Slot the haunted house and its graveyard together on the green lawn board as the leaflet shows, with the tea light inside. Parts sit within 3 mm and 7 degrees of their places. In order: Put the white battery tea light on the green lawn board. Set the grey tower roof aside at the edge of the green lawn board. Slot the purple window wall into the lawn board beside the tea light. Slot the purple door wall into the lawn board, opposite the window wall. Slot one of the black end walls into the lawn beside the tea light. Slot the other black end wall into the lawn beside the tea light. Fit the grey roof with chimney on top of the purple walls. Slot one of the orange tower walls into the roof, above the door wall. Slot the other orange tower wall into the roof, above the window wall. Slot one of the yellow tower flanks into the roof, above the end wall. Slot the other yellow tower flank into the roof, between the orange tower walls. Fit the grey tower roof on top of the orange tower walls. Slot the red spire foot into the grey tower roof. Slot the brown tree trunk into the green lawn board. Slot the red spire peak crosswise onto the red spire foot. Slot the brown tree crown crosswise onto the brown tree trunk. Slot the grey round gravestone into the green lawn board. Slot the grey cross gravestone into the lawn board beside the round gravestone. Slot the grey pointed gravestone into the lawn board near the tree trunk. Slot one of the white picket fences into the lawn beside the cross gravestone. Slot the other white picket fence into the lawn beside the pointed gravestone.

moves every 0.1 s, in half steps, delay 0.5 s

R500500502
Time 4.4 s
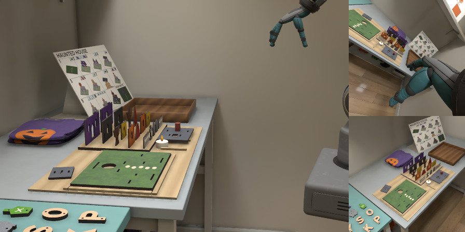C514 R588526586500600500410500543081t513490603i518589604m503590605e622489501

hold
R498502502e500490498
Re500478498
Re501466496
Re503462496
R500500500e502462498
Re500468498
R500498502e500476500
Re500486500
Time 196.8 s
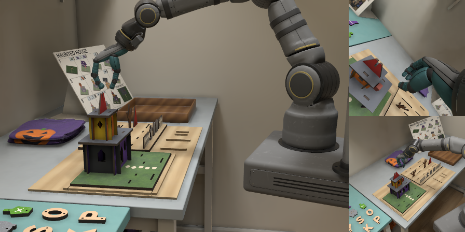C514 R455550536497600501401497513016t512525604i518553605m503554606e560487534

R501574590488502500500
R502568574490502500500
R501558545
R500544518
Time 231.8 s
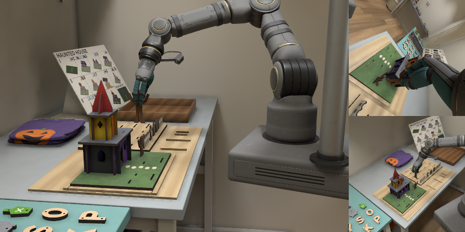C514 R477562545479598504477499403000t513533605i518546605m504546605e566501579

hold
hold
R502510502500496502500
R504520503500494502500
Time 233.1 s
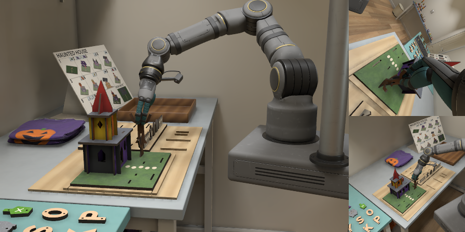C514 R478576542478597502484498401000t513533605i518546605m504546605e562506582

Rt502506498i500496499
hold
R500500500
R500506500
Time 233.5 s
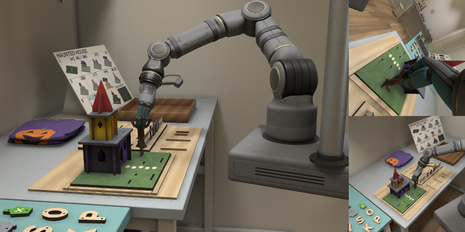C514 R477578542478597502484498401000t513533605i518546605m504546605e562507583

R500514500
R498522500
R498524500
R500520500
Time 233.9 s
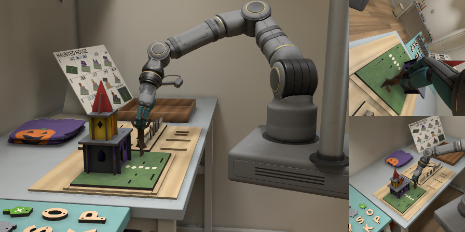C514 R477579542478597502484498401000t513533604i518546605m504546605e562507583

R500514500t501504499i500497499
R500508500t500502500i500499500m500499500
Rt500499500i500501500m500501500
Rt500499500i500502500m500502500
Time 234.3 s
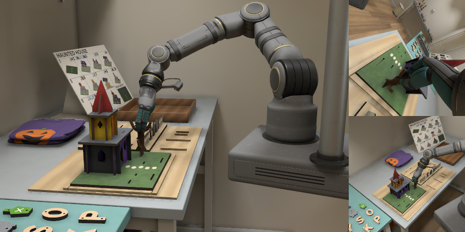C514 R477581542478597502484498401000t513533604i518546606m504546605e561508583

Rt500498500i500502500m500502500
Rt500497500i500503500m500503500
Rt500493500i500506500m500506500
Rm500505500
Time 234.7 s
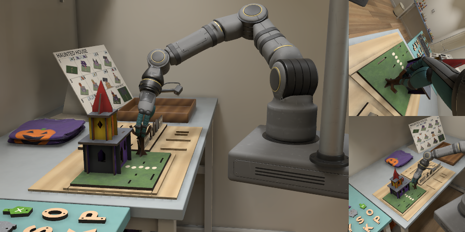C514 R477584542478597502484498401001t513533605i518547606m504546605e560510584

hold
Ri499501500
hold
hold
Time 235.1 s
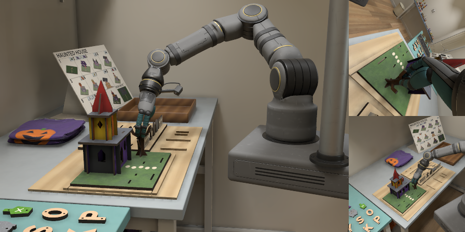C514 R477584542478597502484498401006t513530605i518549606m504549605e560510584

R504484501
R508466500
R512446500
R514434501
R513428509500502500500
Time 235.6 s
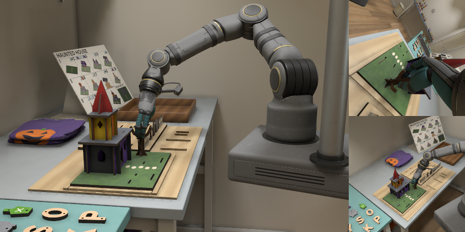C514 R477584542478597502484498401016t513525605i518554606m504553605e560510584

R509432518498506500500
R503452535496518497500
R503476549495530495500
R503494560495540495500
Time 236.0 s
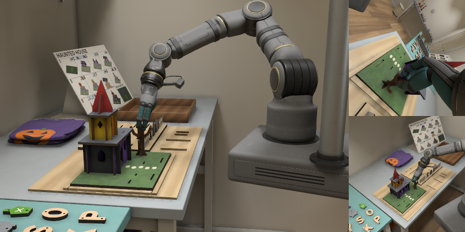C514 R479577542478597502484498401016t513525605i517553606m504553605e562507583

R504504562495544495500
R504508562494544497500
R502508562495544495500
R502508564495544495500
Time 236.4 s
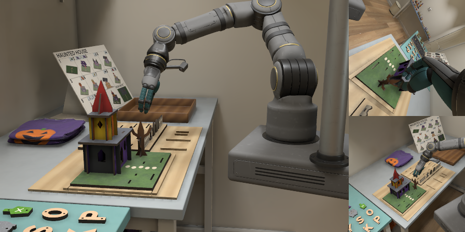C514 R480566546478598502477497403016t513525605i517553606m504553605e568503581

R502508562495544495500
R504508564497544495500
R504508562497544495500
R504508562497544495500
